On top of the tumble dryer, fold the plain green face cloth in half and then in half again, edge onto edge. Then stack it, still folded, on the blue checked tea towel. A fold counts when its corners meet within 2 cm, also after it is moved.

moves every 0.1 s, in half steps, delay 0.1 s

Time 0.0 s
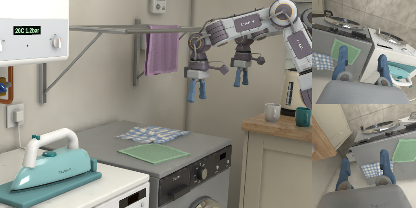C510 R585572754500600500447500415072e646508752 L535574671500600500447500415072e596501655

hold
B502503500
B506511500
B512522500
B518533501
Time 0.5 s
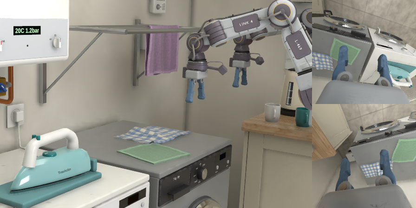C510 R583572753500600500447500415072e644508752 L532574669500600500447500415072e594501654

B524542501
B528550501
B531555501
B533559501
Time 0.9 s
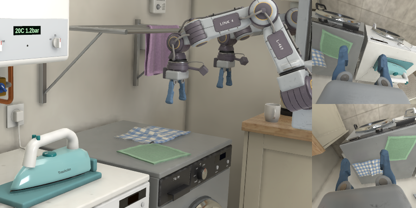C510 R565572743500600500447500415072e628508743 L514574659500600500447500415072e578501645

B533560501
B533559501
B531555501
B527549501
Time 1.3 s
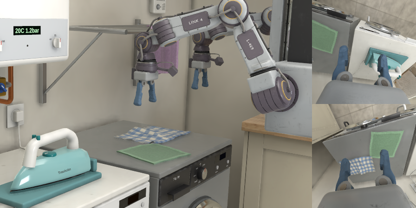C510 R540572729500600500447500415072e603508729 L490574645500600500447500415072e554501631

B523541501
B518531501
B512521500
B505510500
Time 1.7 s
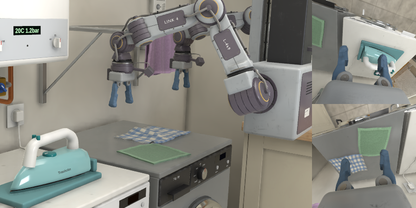C510 R523572720500600500448500415072e585508719 L474574636500600500448500415072e536501621

hold
hold
hold
hold
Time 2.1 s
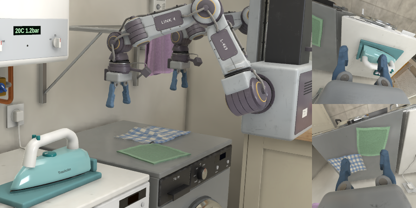C510 R523572719500600500447500415072e583508718 L473574635500600500448500415072e534501620

hold
R504516500500488500496 L509516516500516500496
R506532499500476500492 L519532533500532500492
R511550498500464500500 L530548552500550500500
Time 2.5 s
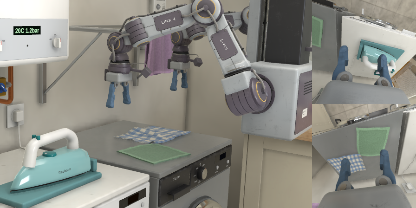C510 R523573719500600500450500413069e583508718 L473575636500600500444500417068e534501620

R512560497500458500494 L539558563500560500495
R513568499500452500500 L543566570500568500500
R515572498500448500496 L546572575500574500496
R515578498500444500500 L549576580500580500500
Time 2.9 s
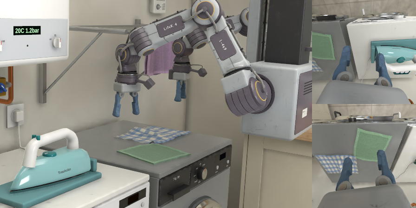C510 R525583719500600500473500404058e583509722 L479585647500600500419500441059e535503628

R517580497500440500496 L551578583502582499496e504530554
R518584499500438500500 L553582587502584499500e498528543
R518584499498438501496 L552582588502586499496e488530535
R517584497498440501500 L552582588500586500500e484532532
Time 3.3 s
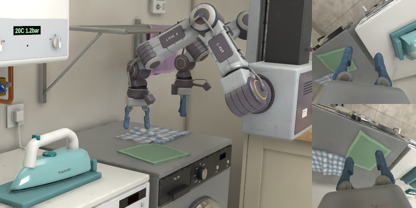C510 R528597719501600500507500400051e581512725 L488598661500600500401500485051e536508637

R517582497498440501496 L551580586501584502496e483538533
R517580497500442500500 L551576583501582502500e480542533
R517576497501444502496 L549572580503578501495e480544533
R515570498501448502500 L544568574502572499500e480546533
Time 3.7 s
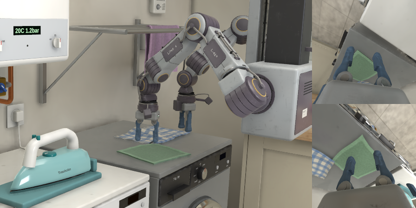C510 R530611718501600500541500409043e578517726 L496611675500600500406500533043e533514643

R513564499501454502495 L540562567500566500496e483548533
R512556500500460500500 L534554559500556500500e488546530
R509546499500466500500 L528544548501546502500e492540526
R506530499500478500500 L518528531503530501500
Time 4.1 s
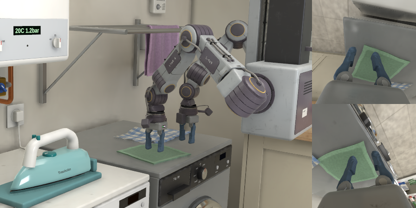C510 R533622718500600500563500423035e574521726 L503622686500600499424501565036e530522649

L509514516
hold
hold
L500500500500500500500
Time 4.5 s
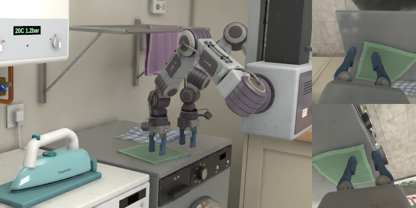C510 R533624718500600500569500427035e572523726 L504624689500600500431500573036e529526651

hold
R499508503 L498508501
R500524504 L495524503e485520502
R500540507 L492540502e474534504
R499546505 L490546503500502500500e469540502
R499544505500502500500 L494544501e474538504
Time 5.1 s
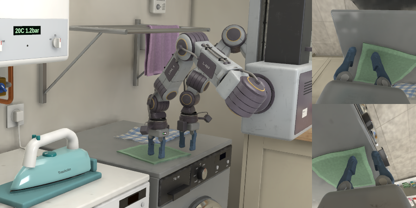C510 R533628719500600500569500427035e571525727 L504628690500600500431500573036e527528651

R500534504 L497534502e479530501
R499524503 L498522501e486520499
L500512500
R502510499500500500465 L502510499498500501464
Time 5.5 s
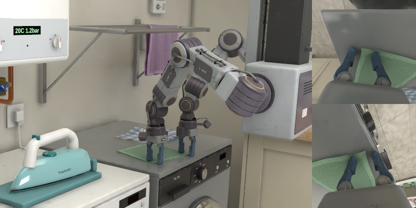C510 R533633719500600500568500427035e569529727 L503633690500600501432500573036e524533651

hold
hold
hold
hold
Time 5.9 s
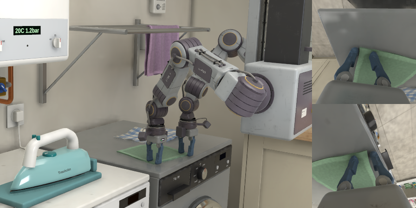C510 R532633720499600501568502427025e569529727 L502633691499600501432499573023e524533651

hold
hold
L504506495499500498500
hold
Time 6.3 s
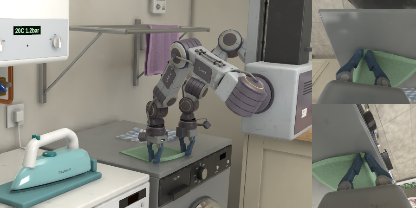C510 R532634720499600501568501427004e568530727 L502633690499600500432499573003e524534651

hold
R505502497 L506502494
R508484493 L508486490
R512464488 L513466487
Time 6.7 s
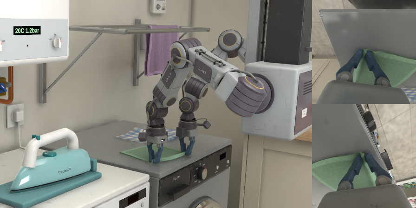C510 R533634720500600501568501427003e569530727 L503633690499600501432499573003e523534651

R514444485 L514444485
R516432484 L516432484
R520432479 L518432480
R523436475 L523436475
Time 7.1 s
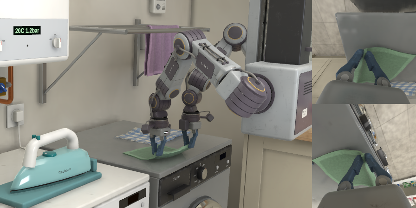C510 R535625717500600500568501427003e572523727 L505625688499600501432499573002e525527648

R523444475 L523444475
R519454477 L521452476
R514470485 L514468485
hold
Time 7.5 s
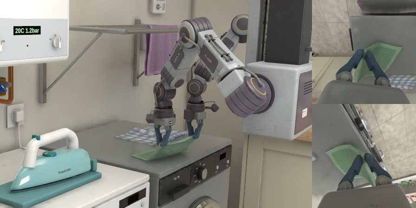C510 R539615713500600500568501427003e578516725 L509615684499600500432499573002e529517643

hold
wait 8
R495500503 L497502502
R473508521500494500500 L477508516500494500500
R448516542500488500500e475532508 L455516534500488500500
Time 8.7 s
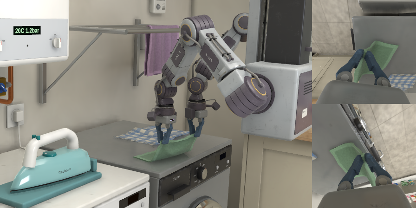C510 R539614713500600500568500427003e579514725 L509614683500600500432500573002e530516642

R426526560500484500500 L436524549500484500500
R420530565500484500500 L430532555500484500500
R430538562 L437538551
R444542554 L448544547
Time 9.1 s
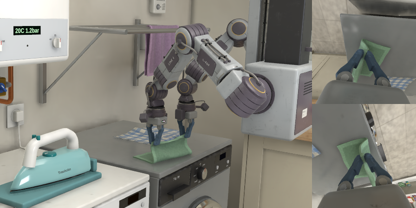C510 R529618720501600500573499432003e574521725 L500618690500600499427501568002e526524646

R458548543 L460548542
R466550536 L468550537
R473548530 L473546532
R478542527501500502523 L477542525501500502523
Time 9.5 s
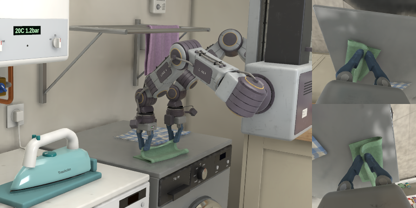C510 R520625728501600500575499434003e568530726 L493625697501600499425501566002e523536652

R486528515 L484528516
R492514510
hold
hold
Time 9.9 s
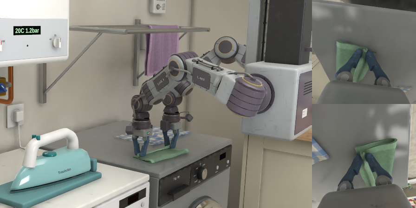C510 R518631732500600500575500434010e565536726 L490631700500600499425500566011e522544654

hold
hold
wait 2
R506468494500500500504 L506470494500500500504
R512442488500502500508 L509440488500500500513
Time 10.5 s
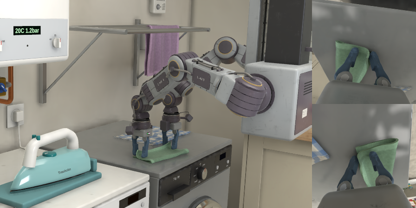C510 R517631732500600500575500434026e565536726 L490631700500600500425500566026e522544654

R513442487498512501500 L504422479
R513464490497526499506 L493426472500500500521
R511486496496548500500 L479436461
R509494499495570499504 L471442450499500498516
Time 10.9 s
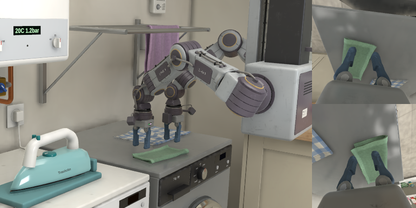C510 R519623730500600500571500430038e568529726 L490620697499600500425499566041e523534651

R509498504493592500500 L465448444
R510498506492608498504 L463452441499500498514
R509498507490620499500 L466460446
R509500507490624499504e524520549 L471468454
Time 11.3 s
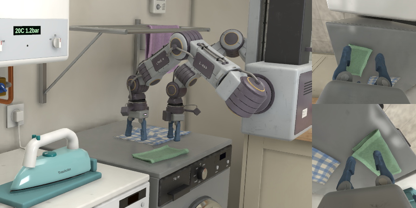C510 R521622730499600496531497405045e571530731 L485611689500600500425500566061e522526645

R509500507491622501500 L480480470
R509500507491616501504 L492490486500500500500
R507500508493600500500 L497496495
R506498506493582500500
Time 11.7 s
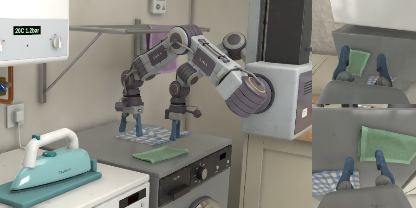C510 R522622731495600493463492408053e575533738 L481607683500600500425500566066e521522641

R504498502495552499500
R503500501497528499500
R500500500
hold
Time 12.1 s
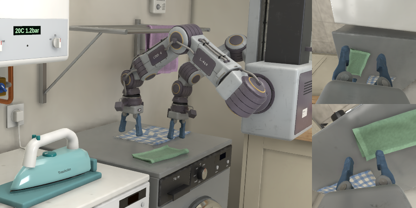C510 R523622732493599492431489428053e577534742 L481607682500600500425500566066e521522641

hold
R497522499500496500500
R495544499
R495562499500496500500
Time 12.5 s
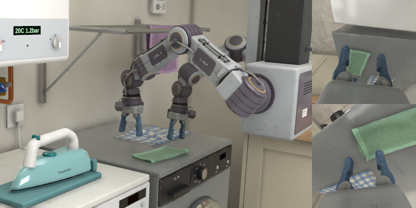C510 R523623732493599492431489428053e577534742 L481607683500600500425500566066e521522641

R496562498
R497550499500498500500
R499534498
hold
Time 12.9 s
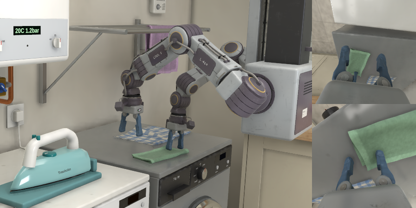C510 R522633732493599492432490427053e573541741 L481607682500600500425500566066e521522641

R500510500
R500510500501500502460
R500510500499500503460 L500500500
R500510500499498503460
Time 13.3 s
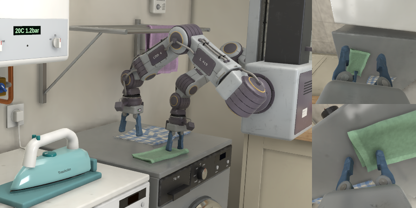C510 R522633732494600493432491427053e573541741 L481607683500600500425500566066e521522641

hold
R499510498498498501460
R494508494497500502460
R494510494497500502490
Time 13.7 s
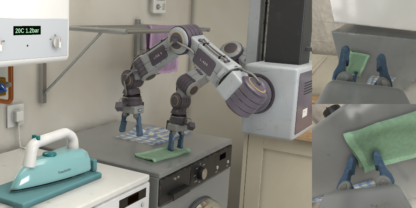C510 R523633733494600493432491427034e573541741 L481607683500600500425500566066e521522641

R501508497498500501490
R505508504500500500490
R502508499502500499490
R502508499502500499490
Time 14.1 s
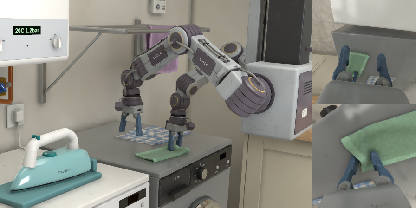C510 R522633732493599492432489427027e573542741 L481607683500600500425500566066e521522641

R502508499502500499490
R505508501502500499491
R505508501502500499495
R505508501502500499495
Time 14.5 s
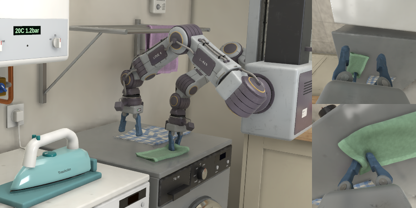C510 R521633732492599492433489427010e573542741 L481607683500600500425500566066e521522641

hold
hold
hold
hold
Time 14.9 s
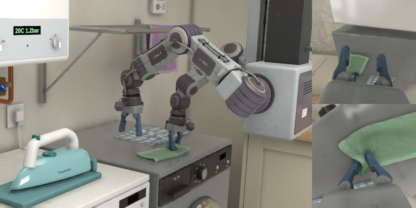C510 R521633732492599492433489427006e573542741 L481607683500600500425500566066e521522641

hold
R506494503502500496500
R508470505503500494500
R510440506507500491500
R510414508508500490500
R508406509510500489500
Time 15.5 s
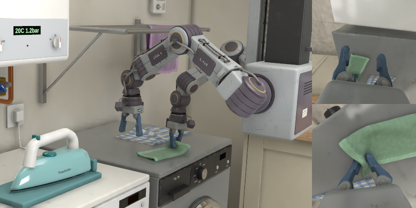C510 R523630732494600494432492427006e573539740 L481607683500600500425500566066e521522641

R508412509508500490500e512448481
R506432506508500493500e509462483
R505458504e504480491
hold
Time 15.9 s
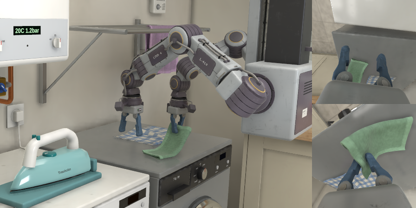C510 R524615734499600499432498427006e576530737 L481607683500600500425500566066e521522641

hold
hold
hold
R486508485502512496500
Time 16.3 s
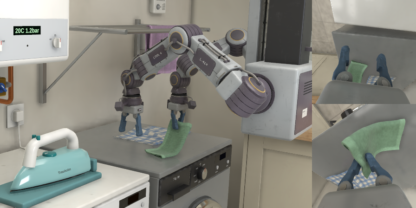C510 R524613734500600500432500427006e576528737 L481607683500600500425500566066e521522641

R472516472505524492500
R459526457507530491500
R452532454508528490500
R454536457510520489500
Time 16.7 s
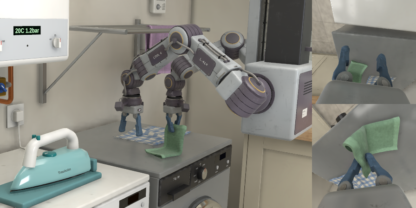C510 R519615729504600502424504435006e571531732 L481607683500600500425500566066e521522641

R454540462510510489500
R457542467510504489500
R462544471508500490500
R468542477507500491500
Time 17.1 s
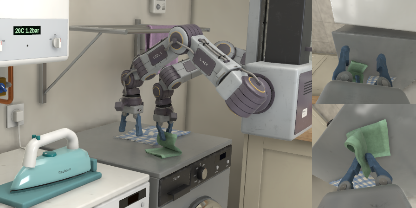C510 R512622723511599507420513441006e561540719 L481607683500600500425500566066e521522641

R473538481506500494530
R481526488
hold
R496504498
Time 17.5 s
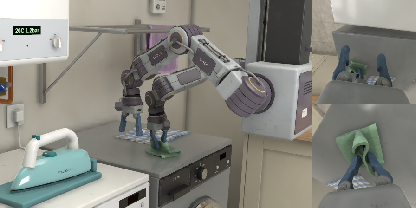C510 R508628720514598510421517441017e556550709 L481607683500600500425500566066e521522641

hold
hold
hold
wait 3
R500476500498500501506
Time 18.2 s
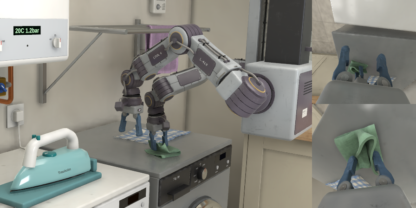C510 R508628720514598510421517441036e556551708 L481607683500600500425500566066e521522641

R499456498498500504512
R497442499497500506500
R500448500493500509513
R509468504489500513500
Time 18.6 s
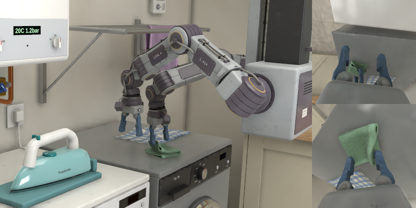C510 R507621720511599509420515441050e557546709 L481607683500600500425500566066e521522641

R521486508483500519507
R537498515478500529500
R548498518473500537508
R552498518472500540500
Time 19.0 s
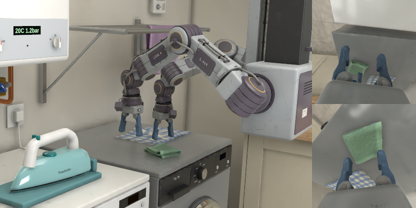C510 R511619722500600500420500441061e562538723 L481607683500600500425500566066e521522641

R546498515475500536500
R531500510481500523500
R516500504
hold
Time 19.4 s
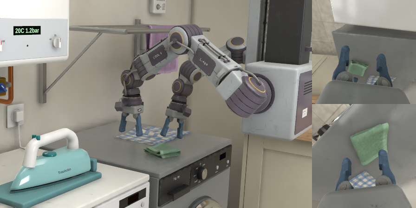C510 R518619724481597487422477442066e578536744 L481607683500600500425500566066e521522641

hold
R501500502500500500500
hold
hold
R497526506500496500500
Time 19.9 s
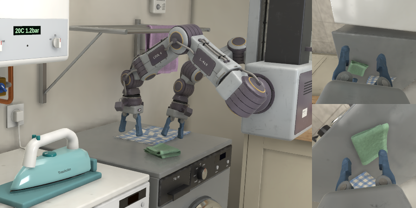C510 R519619724481597486422476442066e579536745 L481607683500600500425500566066e521522641

R495552512500492500500
R493570516500490500500
R494568513500492500500e482548501
R496554509
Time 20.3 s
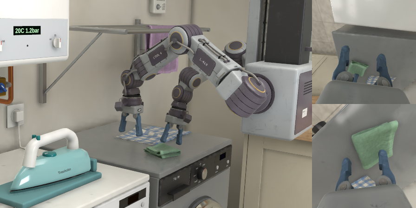C510 R518626726481597485424476439066e578540745 L481607683500600500425500566066e521522641

R498538504500498500460
R499520503501498502460
R498508501501500502460
R497508499499500503460
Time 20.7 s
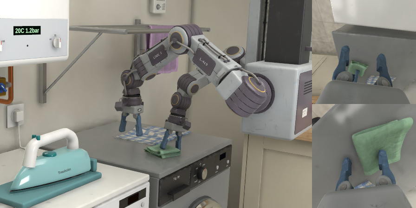C510 R518632727482597485425477438061e576545745 L481607683500600500425500566066e521522641

R494508497499500503460
R491506493498498504460
R495506496498498501460
R499504498498500501490
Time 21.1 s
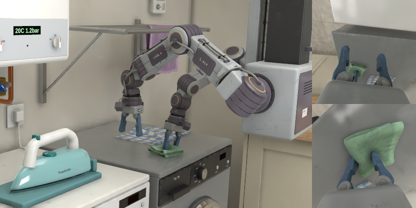C510 R517632727482597485425476438026e576545745 L481607683500600500425500566066e521522641

R504504502500500500490
R503504501500500500490
R502504499500500500490
R502504499500500500490
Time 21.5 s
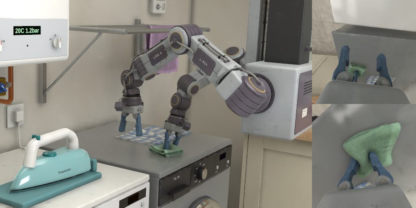C510 R517632727481597484426476438020e576546745 L481607683500600500425500566066e521522641

R503504501500502500491
R503504501500500500493
R503504501502500499494
R503504501501500497494
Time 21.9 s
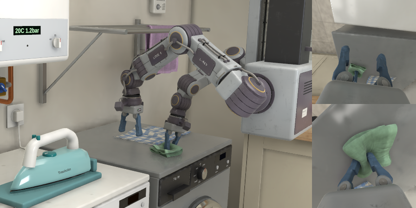C510 R517632727481597484426475438011e576546746 L481607683500600500425500566066e521522641

R503498501500502500495
R501474506493508509495
R501444513488514519500
R498412520481522527500
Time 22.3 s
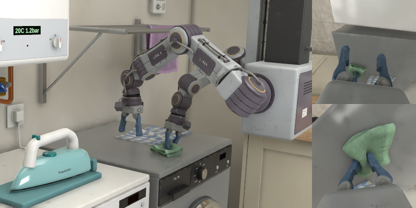C510 R517630727479596483425473440010e577545746 L481607683500600500425500566066e521522641

R497394523477526532500
R495394519477526532500
R497408518480522528500
R497438511486514520500
